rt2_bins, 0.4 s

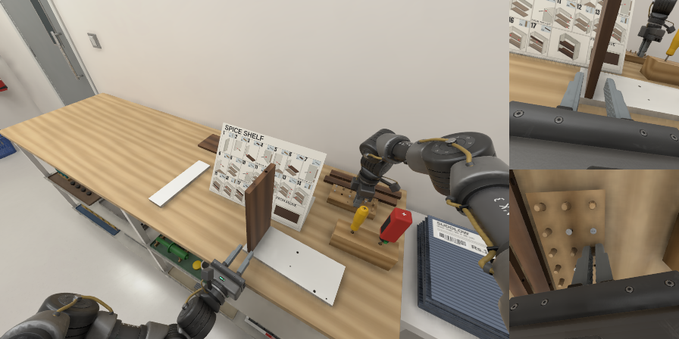R 625 -457 46, 0 0 -100, -91 41 0, 6. L 459 -9 59, 78 -63 -1, -63 -78 1, 32. Base. Head -6 42. Camera 134 -8 699, 74 -7 -67, -10 -100 0

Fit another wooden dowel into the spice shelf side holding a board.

0 128 128 134 128 128 128 255 128 128 128 128 128 128 181 128 128 128 128 128
